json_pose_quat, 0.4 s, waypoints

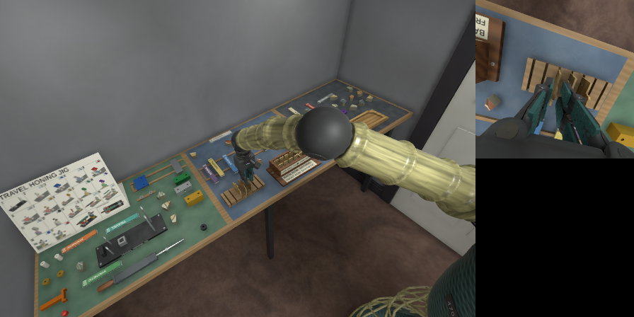R 799 -473 90, 0 0 -100, 71 70 0, 16. Base. Camera 590 233 954, 23 -67 -71, -97 -21 -11
{"arm": {"position": [0.799, -0.473, 0.090], "rotation": [0.001, -0.386, -0.922, 0.000], "gripper": 0.016}, "base": [0.000, 0.000, 0.000]}

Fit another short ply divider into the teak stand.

{"arm": {"position": [0.799, -0.473, 0.082], "rotation": [0.000, -0.386, -0.923, 0.000]}}
